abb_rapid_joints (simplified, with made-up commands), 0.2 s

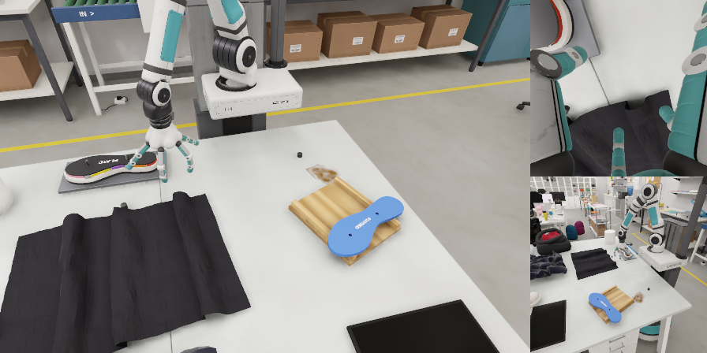R joints 52 13 140 -2 28 -70, 266 -267 101, -1 -1 -100, 94 33 -1, 124, tips 0 -70 146, 113 -37 129, 41 57 147, -41 56 147, -113 -36 129. Torso joints 715. Base. Camera 1130 -211 765, -72 22 -66, 28 96 2
MoveAbsJ [51.8,12.8,139.7,-1.7,27.6,-69.7], v10, fine, tool0;
g_MoveTo 123.8;
Set_thumb [0.0,-69.8,146.4];
Set_index [113.2,-36.8,128.9];
Set_middle [41.0,56.7,146.8];
Set_ring [-41.1,56.5,146.7];
Set_little [-112.9,-36.4,128.8];
Set_torso [714.8];
Set_base [0.0,0.0,0.0];

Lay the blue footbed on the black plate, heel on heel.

MoveAbsJ [40.4,11.3,142.2,-0.3,26.5,-61.8], v400, fine, tool0;
Set_thumb [0.0,-70.0,146.4];
Set_index [112.3,-36.4,129.3];
Set_middle [40.8,56.9,146.4];
Set_ring [-41.0,56.4,146.5];
Set_little [-113.0,-36.3,128.7];
Set_base [-0.1,0.0,0.0];
